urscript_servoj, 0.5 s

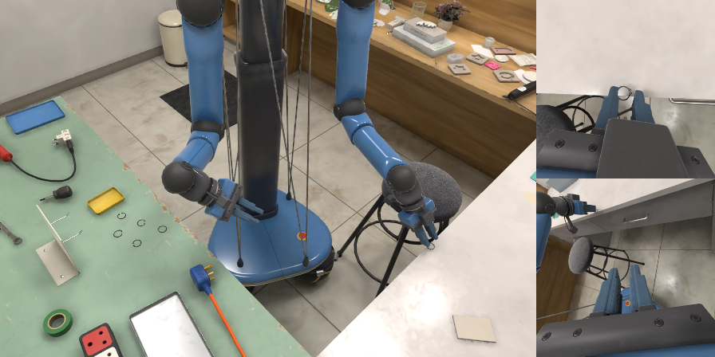R joints 23 3 113 57 -110 145, 459 -184 194, 22 76 -61, 65 -58 -49, 16. L joints 1 5 90 -24 -70 15, 560 314 39, 41 40 -82, 29 -91 -29, 22. Torso joints 703. Base. Camera 1107 -368 1018, -66 22 -72, 29 96 2
servoj([0.3950, 0.0503, 1.9695, 0.9905, -1.9246, 2.5362]) # right
rq_move(211) # right
servoj([0.0243, 0.0880, 1.5788, -0.4245, -1.2263, 0.2593]) # left
rq_move(194) # left
set_torso([0.703])
set_base([0.000, 0.000, 0.0000])

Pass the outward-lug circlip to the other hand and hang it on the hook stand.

servoj([-0.0284, -0.0293, 1.6124, -0.6400, -0.9993, 0.1406]) # left
set_base([0.000, 0.000, -0.0001])
